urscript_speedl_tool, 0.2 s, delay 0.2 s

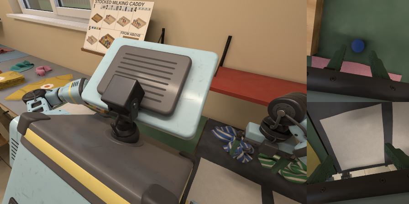R 338 403 275, 0 100 0, 87 0 -50, 110. L -189 557 682, 18 94 30, 86 -1 -51, 49. Base. Camera 607, 3 57 82, 100 -5 0

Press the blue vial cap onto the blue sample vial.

speedl(in_tool([0.000, 0.000, 0.000, 0.00, 0.00, 0.00]), a=5) # right
rq_move(0) # right
speedl(in_tool([-0.001, -0.001, 0.024, 0.00, 0.00, 0.00]), a=5) # left
rq_move(142) # left
set_base([0.000, 0.000, 0.00])
